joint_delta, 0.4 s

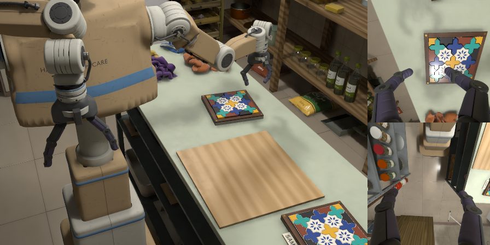R joints 130 -3 -110 72 -83 44 70, 401 -83 1239, 0 0 -100, 0 100 0, 126, tips 0 -74 146, 0 74 147. L joints -20 40 114 56 24 -100 -50, -167 732 935, 0 0 -100, -14 -99 0, 66, tips 0 41 142, 0 -41 143. Torso joints 632. Base. Camera 1169 -163 1843, -75 32 -58, 39 92 0

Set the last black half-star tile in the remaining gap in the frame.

done
